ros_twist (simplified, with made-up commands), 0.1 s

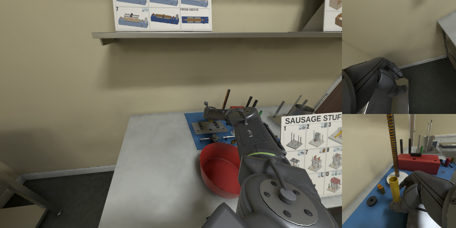R 518 -746 58, 60 -37 -71, -52 -85 0, 24, tips 13 14 105, 12 64 105, 5 37 63, -9 33 55, -18 33 50. L 491 268 309, 0 0 -100, -100 0 0, 24, tips 13 -21 104, 18 -57 105, 3 -58 105, -10 -58 102, -23 -60 92. Base. Head -37 35. Camera 124 -54 583, 65 -49 -58, -60 -80 0

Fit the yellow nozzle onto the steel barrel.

right_twist: {linear: {x: 0.000, y: 0.000, z: 0.000}, angular: {x: 0.00, y: 0.00, z: 0.00}}
right_gripper: {position: 0.019}
right_thumb: {thumb_x: 0.006, thumb_y: 0.057, thumb_z: 0.000}
right_index: {index_x: 0.002, index_y: -0.050, index_z: 0.000}
right_middle: {middle_x: 0.000, middle_y: 0.000, middle_z: 0.000}
right_ring: {ring_x: 0.000, ring_y: 0.000, ring_z: 0.000}
right_little: {little_x: 0.000, little_y: 0.000, little_z: 0.000}
left_twist: {linear: {x: 0.000, y: 0.000, z: 0.000}, angular: {x: 0.00, y: 0.00, z: 0.00}}
left_gripper: {position: 0.024}
left_thumb: {thumb_x: 0.000, thumb_y: 0.000, thumb_z: 0.000}
left_index: {index_x: 0.000, index_y: 0.000, index_z: 0.000}
left_middle: {middle_x: 0.000, middle_y: 0.000, middle_z: 0.000}
left_ring: {ring_x: 0.000, ring_y: 0.000, ring_z: 0.000}
left_little: {little_x: 0.000, little_y: 0.000, little_z: 0.000}
cmd_vel: {linear: {x: 0.000, y: 0.000}, angular: {z: 0.00}}
head: {pan: 0.00, tilt: 0.00}
